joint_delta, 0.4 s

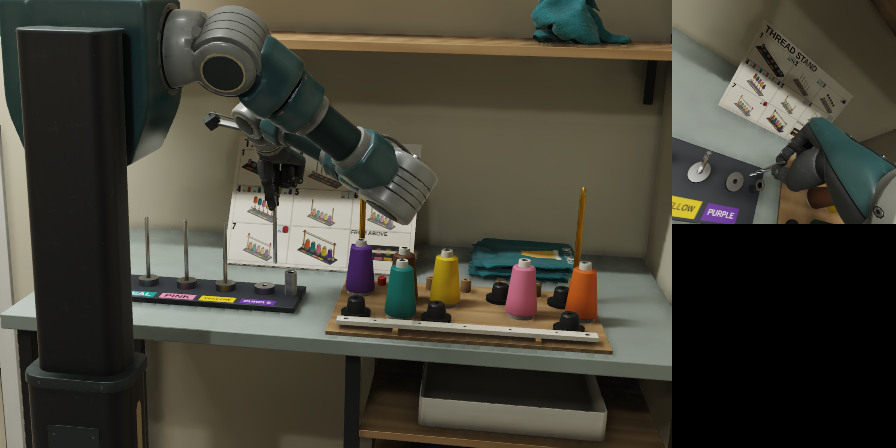R joints 30 45 -46 127 17 -92 65, 483 -145 199, 7 -1 -100, 98 -20 7, 0, tips 16 33 125, 17 51 125, 7 45 63, -10 43 56, -22 42 51. Torso joints 833. Base. Camera -1160 -483 602, 96 13 -26, 14 -99 2

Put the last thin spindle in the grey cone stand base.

R472481466481456543504500t503515496i501495498m500500500r500500500l500500500 B500500500
